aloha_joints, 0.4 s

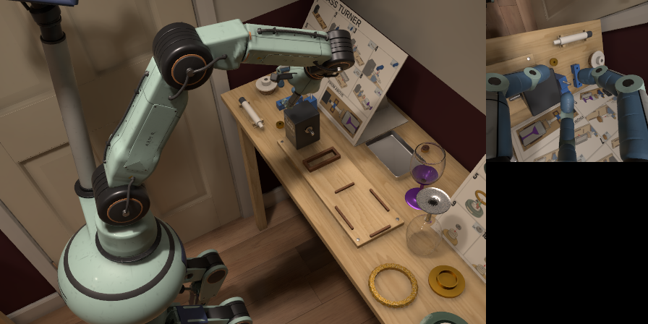R joints 5 20 84 35 85 -66, 458 103 216, -22 58 -78, 65 68 32, 35, tips 0 -31 145, 20 11 144, -19 11 144. Torso joints 178. Base. Camera 30 -799 1101, 19 63 -75, 90 -42 -13
[0.083, 0.348, 1.472, 0.612, 1.485, -1.159, 0.25, 0.000, -0.031, 0.145, 0.020, 0.011, 0.144, -0.019, 0.011, 0.144, 0.178, 0.000, 0.000, 0.000]

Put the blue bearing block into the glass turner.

[-0.175, 0.524, 1.167, 0.247, 1.316, -1.259, 0.34, 0.000, -0.032, 0.147, 0.028, 0.016, 0.147, -0.028, 0.016, 0.147, 0.178, 0.000, 0.000, 0.000]
